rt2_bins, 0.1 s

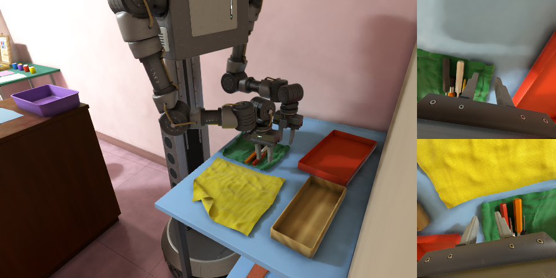R 322 48 51, 6 6 -100, -99 -15 -7, 36. L 309 215 52, -1 -1 -100, 99 15 -1, 36. Base. Camera 817 -659 623, -66 57 -49, 68 73 -7

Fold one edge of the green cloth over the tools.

0 129 128 128 128 128 128 171 129 128 128 128 128 128 171 128 128 128
